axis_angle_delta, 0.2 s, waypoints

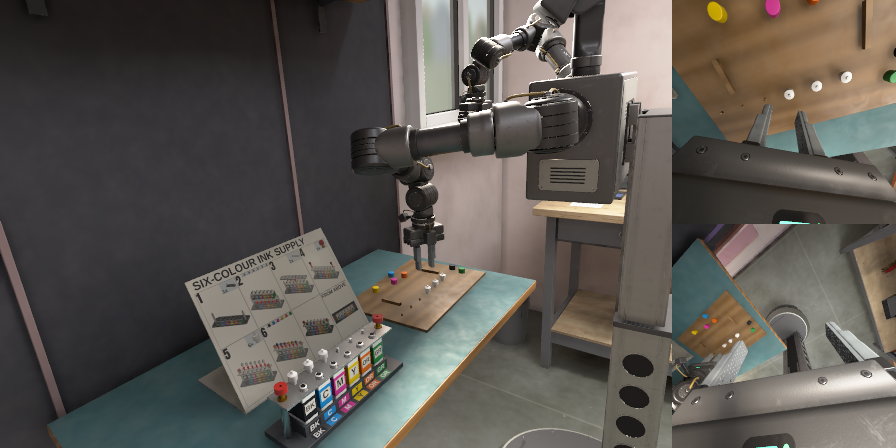R 421 -281 430, 0 -1 -100, -42 -91 0, 110. L 416 153 109, -1 1 -100, -53 -85 0, 33. Base. Camera -133 1209 606, 61 -74 -28, -78 -61 -10

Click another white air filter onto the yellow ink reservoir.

right position: 0.0 0.1 0.1
left position: 0.1 -0.9 -3.7; rotation: -0.34 -0.25 -0.91 1.7
base: 0.0 0.0 0.0
